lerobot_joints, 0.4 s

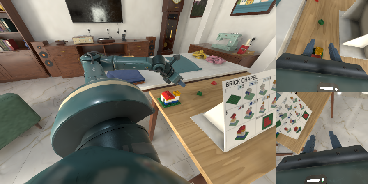R joints 90 66 -45 106 -87 84 12, 494 -283 1117, 66 38 -65, 50 -87 -1, 45. L joints 77 100 -76 123 -111 43 30, 461 426 915, 78 -5 -63, -7 -100 0, 45. Torso joints 259. Base. Head 69 37. Camera 61 81 1201, 29 74 -61, 93 -36 0
{"right_j1.pos": 89.5, "right_j2.pos": 66.0, "right_j3.pos": -45.4, "right_j4.pos": 106.1, "right_j5.pos": -87.0, "right_j6.pos": 83.5, "right_j7.pos": 12.0, "right_grip.pos": 41, "left_j1.pos": 77.0, "left_j2.pos": 100.1, "left_j3.pos": -76.2, "left_j4.pos": 123.4, "left_j5.pos": -110.6, "left_j6.pos": 42.5, "left_j7.pos": 29.9, "left_grip.pos": 41, "t1.pos": 258.9, "forward.pos": 0.0, "left.pos": 0.0, "turn_left.pos": 0.0, "pan.pos": 68.9, "tilt.pos": 37.3}

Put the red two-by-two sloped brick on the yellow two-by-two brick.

{"right_j1.pos": 89.6, "right_j2.pos": 65.8, "right_j3.pos": -45.5, "right_j4.pos": 106.1, "right_j5.pos": -87.1, "right_j6.pos": 83.6, "right_j7.pos": 12.2, "right_grip.pos": 41, "left_j1.pos": 76.9, "left_j2.pos": 100.2, "left_j3.pos": -76.3, "left_j4.pos": 123.3, "left_j5.pos": -110.7, "left_j6.pos": 42.2, "left_j7.pos": 29.9, "left_grip.pos": 41, "t1.pos": 258.9, "forward.pos": 0.0, "left.pos": 3.4, "turn_left.pos": -0.5, "pan.pos": 68.9, "tilt.pos": 37.3}
